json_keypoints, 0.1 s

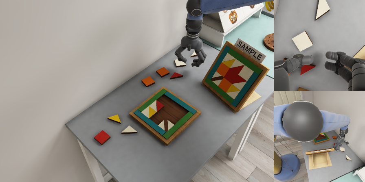R 835 -449 58, 0 0 -100, -92 -39 0, 30, tips 0 -27 159, 15 25 160, -15 25 160. Base. Camera 203 460 1045, 52 -43 -74, -68 -73 -6
{"arm": {"points": [835.5, -449.5, 177.7, 858.1, -439.4, 57.6, 812.0, -458.7, 57.7], "thumb": [0.0, -27.3, 158.7], "index": [15.2, 25.2, 160.2], "middle": [-15.2, 25.2, 160.1]}, "base": [0.0, 0.0, 0.000]}

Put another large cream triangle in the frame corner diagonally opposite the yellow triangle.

{"arm": {"points": [858.5, -507.0, 175.7, 882.2, -499.2, 55.7, 835.1, -516.1, 55.8], "thumb": [0.0, -27.5, 158.8], "index": [15.2, 25.3, 160.1], "middle": [-15.2, 25.3, 160.1]}}
